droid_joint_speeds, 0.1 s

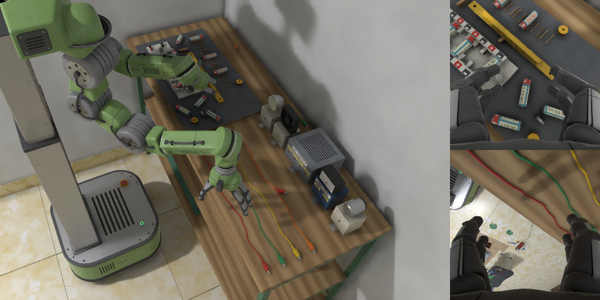R joints 52 -15 66 66 116 147 118, 331 -540 91, 0 -11 -99, 63 -77 9, 126, tips 18 -74 147, 18 74 147, -18 74 147, -18 -74 147. L joints -49 -5 65 46 96 129 -56, 490 -45 95, 45 40 -80, 65 -76 -1, 77, tips 18 47 147, 18 -47 147, -18 -47 146, -18 47 146. Torso joints 735. Base. Camera -49 -1109 1206, 33 52 -78, 88 -47 6

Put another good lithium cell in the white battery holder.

[0.00, -0.01, 0.00, 0.00, 0.00, 0.00, 0.00, 0.00, 0.000, 0.000, 0.000, 0.000, 0.000, 0.000, 0.000, 0.000, 0.000, 0.000, 0.000, 0.000, -0.25, 0.52, -0.45, -0.16, 0.36, -0.54, 0.08, 0.39, 0.000, 0.000, 0.000, 0.000, 0.000, 0.000, 0.000, 0.000, 0.000, 0.000, 0.000, 0.000, 0.000, 0.000, 0.000, 0.00]
